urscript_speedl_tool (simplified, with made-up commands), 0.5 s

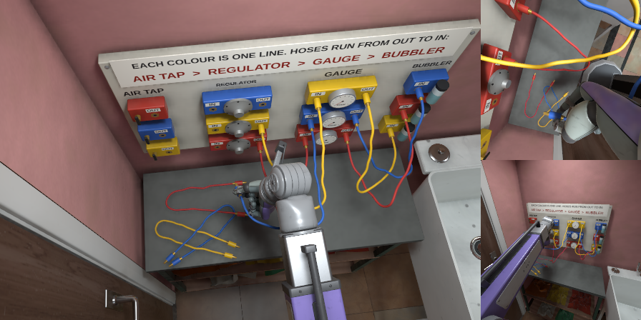R -1 979 333, -80 55 23, 53 83 -15, 0, tips 14 38 121, 16 61 122, 7 33 70, -8 29 64, -17 31 56. Base. Camera 1277, 0 92 40, 100 0 0

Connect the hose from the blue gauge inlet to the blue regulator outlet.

speedl(in_tool([0.145, -0.142, -0.112, 0.52, 0.43, 0.02]), a=5)
rq_move(255)
set_thumb([0.000, 0.000, 0.000])
set_index([0.000, 0.000, 0.000])
set_middle([0.000, 0.000, 0.000])
set_ring([0.000, 0.000, 0.000])
set_little([0.000, 0.000, 0.000])
set_base([0.000, 0.000, 0.000])
